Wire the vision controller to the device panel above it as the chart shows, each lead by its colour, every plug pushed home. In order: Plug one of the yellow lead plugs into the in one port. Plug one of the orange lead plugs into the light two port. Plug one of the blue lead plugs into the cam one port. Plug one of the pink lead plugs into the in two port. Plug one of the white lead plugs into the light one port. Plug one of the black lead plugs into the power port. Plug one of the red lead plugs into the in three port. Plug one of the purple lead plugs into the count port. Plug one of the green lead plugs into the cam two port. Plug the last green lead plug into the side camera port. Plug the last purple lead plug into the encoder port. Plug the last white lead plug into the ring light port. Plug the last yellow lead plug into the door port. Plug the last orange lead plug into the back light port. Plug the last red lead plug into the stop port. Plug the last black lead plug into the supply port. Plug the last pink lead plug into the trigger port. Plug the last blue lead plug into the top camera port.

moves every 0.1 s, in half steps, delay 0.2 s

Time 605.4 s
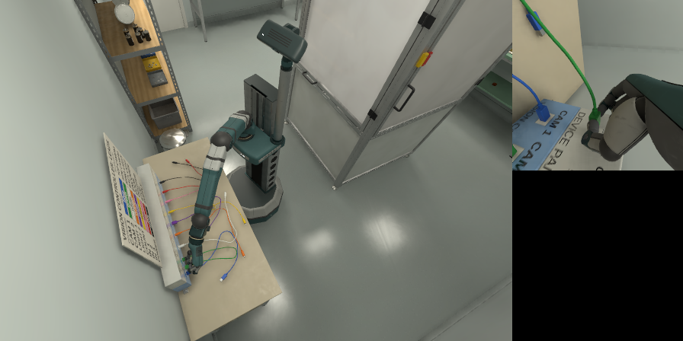C558 R425784301436568465548501413004t520533606i518559608m506546563e464707420

R490502497500506494500
R490502496
R491498495
R492500497500502500500
R490502496
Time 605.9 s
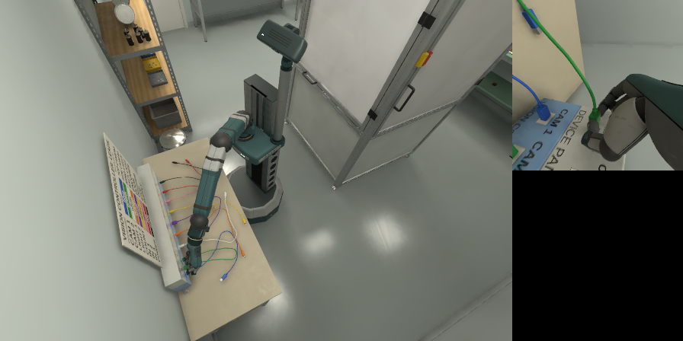C558 R424784300437570467546500411004t520533607i518559608m506546563e463709419

hold
hold
R490500497
hold
R492502497
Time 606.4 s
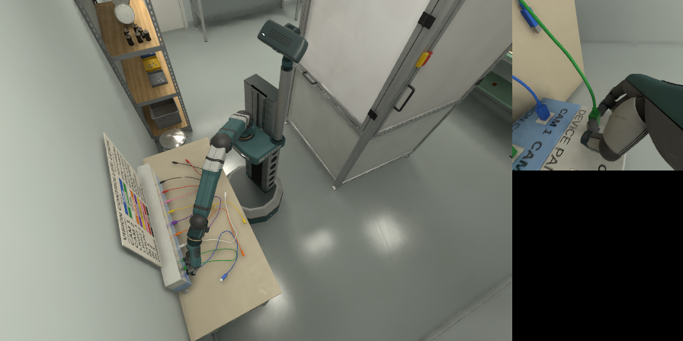C558 R423784300437570467546500411004t521533606i518559608m506546563e463709419

R500502500500500500500
R509502505500498500500
R520502507
R525500507500498500500
R516498507500498500500t499520488i505479485
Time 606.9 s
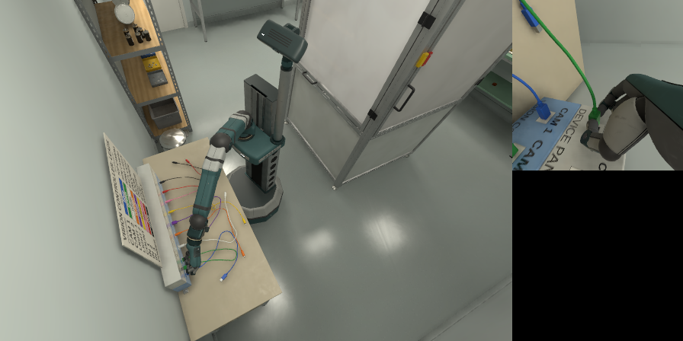C558 R424785301437570467546500411004t521533607i518559609m506546563e463707419

R507500501
hold
R500500500
hold
R498498501
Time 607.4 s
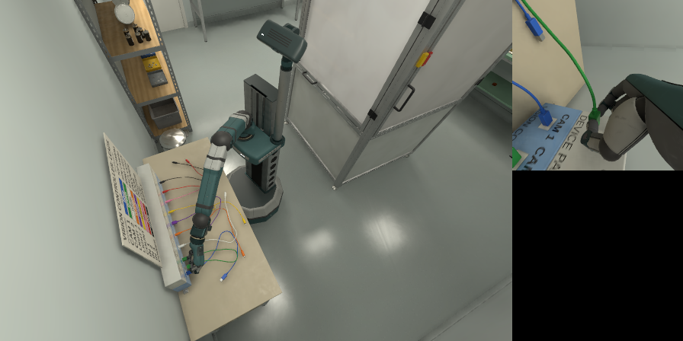C558 R427785301438570466547500412004t521533607i518559609m506546563e464706420

R495498498
R490496497502502499500
R486496497
R486496497499502498500
R488498496499502498500t498520488
